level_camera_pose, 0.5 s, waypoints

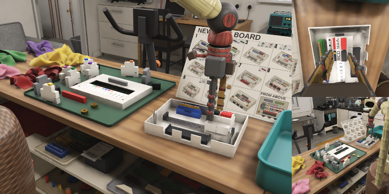R 206 399 769, 1 100 0, -48 0 -88, 44. Base. Camera 480, 0 42 91, 100 0 0
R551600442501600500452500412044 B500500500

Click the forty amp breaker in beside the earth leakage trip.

R551600442500600500452500412056
